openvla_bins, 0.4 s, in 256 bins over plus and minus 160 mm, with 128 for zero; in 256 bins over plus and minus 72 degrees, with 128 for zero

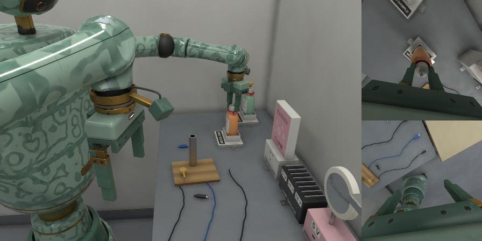R -97 86 480, 3 89 46, -25 45 -86, 110. L 218 -57 1140, 2 89 46, 56 37 -74, 32. Base. Camera 637, -3 -89 -46

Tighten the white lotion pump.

128 128 128 128 128 128 255 128 128 128 128 125 126 53 128 128 128
